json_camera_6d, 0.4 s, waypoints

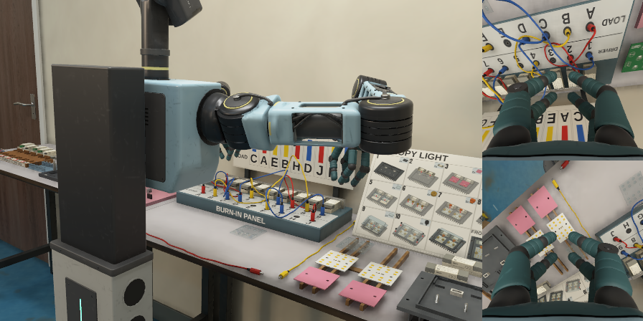R 257 44 1094, -23 96 14, -33 -21 92, 16, tips 19 -16 131, 19 16 131, -19 17 131, -19 -16 131. L -42 -22 1541, 12 93 35, -70 -17 70, 16, tips 19 16 131, 19 -16 131, -19 -17 131, -19 16 131. Base. Camera 504, 3 -98 -22
{"right": {"position": [0.257, 0.044, 1.094], "rotation": [-0.914, -0.168, -0.368, -0.331, -0.215, 0.919], "gripper": 0.016, "thumb": [0.019, -0.016, 0.131], "index": [0.019, 0.016, 0.131], "middle": [-0.019, 0.017, 0.131], "ring": [-0.019, -0.016, 0.131]}, "left": {"position": [-0.042, -0.022, 1.541], "rotation": [-0.708, 0.327, -0.626, -0.696, -0.173, 0.697], "gripper": 0.016, "thumb": [0.019, 0.016, 0.131], "index": [0.019, -0.016, 0.131], "middle": [-0.019, -0.017, 0.131], "ring": [-0.019, 0.016, 0.131]}, "base": [0.000, 0.000, 0.000]}

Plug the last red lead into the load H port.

{"right": {"position": [0.257, 0.044, 1.093], "rotation": [-0.914, -0.168, -0.369, -0.331, -0.217, 0.918], "gripper": 0.016, "thumb": [0.019, -0.016, 0.131], "index": [0.019, 0.016, 0.131], "middle": [-0.019, 0.017, 0.131], "ring": [-0.019, -0.016, 0.131]}, "left": {"position": [-0.042, -0.022, 1.541], "rotation": [-0.708, 0.327, -0.626, -0.696, -0.175, 0.696], "gripper": 0.016, "thumb": [0.019, 0.016, 0.131], "index": [0.019, -0.016, 0.131], "middle": [-0.019, -0.017, 0.131], "ring": [-0.019, 0.016, 0.131]}, "base": [0.000, -0.069, -0.003]}
